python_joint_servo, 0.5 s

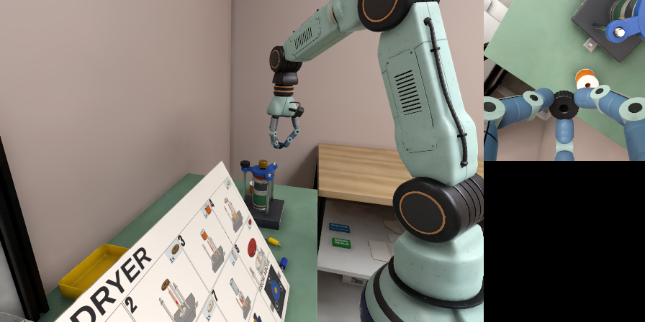R joints 47 9 99 8 66 -59, 309 -316 198, 0 1 -100, 99 17 0, 22, tips 0 -20 146, 17 9 146, -16 10 146. Torso joints 223. Base. Camera 203 543 448, 24 -91 -35, -96 -27 3
arm.servo_j([0.815, 0.152, 1.720, 0.139, 1.160, -1.038])
arm.gripper.move(0.022)
arm.move_thumb(0.000, -0.020, 0.146)
arm.move_index(0.017, 0.009, 0.146)
arm.move_middle(-0.016, 0.010, 0.146)
torso.move(0.223)
base.move(0.000, 0.000, 0.000)

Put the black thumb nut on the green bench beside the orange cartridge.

arm.servo_j([0.859, 0.299, 1.732, 0.155, 0.998, -0.034])
arm.gripper.move(0.008)
arm.move_thumb(0.000, -0.011, 0.142)
arm.move_index(0.004, 0.003, 0.140)
arm.move_middle(-0.004, 0.003, 0.140)
